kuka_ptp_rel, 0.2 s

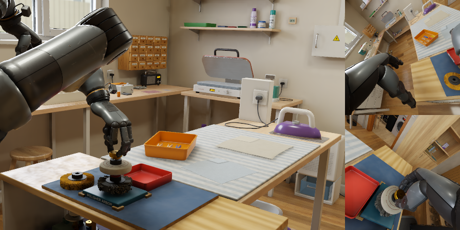R joints 114 50 -114 91 110 -103 162, 582 -230 986, -1 0 -100, -38 -93 1, 28, tips 17 21 123, 25 66 125, 6 66 125, -13 40 62. L joints 90 51 -50 99 69 -98 62, 617 74 1192, 0 0 -100, -100 0 0, 96, tips 17 13 122, 29 -106 123, 6 -107 125, -18 -107 121. Torso joints 590. Camera -351 -669 1291, 94 29 -19, 30 -95 4

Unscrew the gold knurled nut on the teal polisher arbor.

R: PTP_REL {A1 2.56, A2 3.60, A3 -2.27, A4 8.13, A5 -7.23, A6 5.77, A7 -9.19}
R: GRIP(13.1)
R: SET_thumb({thumb_x 0.0, thumb_y 1.0, thumb_z -0.2})
R: SET_ring({ring_x -0.1, ring_y 0.0, ring_z -2.7})
L: PTP_REL {A1 0.10, A2 -0.23, A3 -0.15, A4 -0.20, A5 -0.09, A6 0.00, A7 0.02}
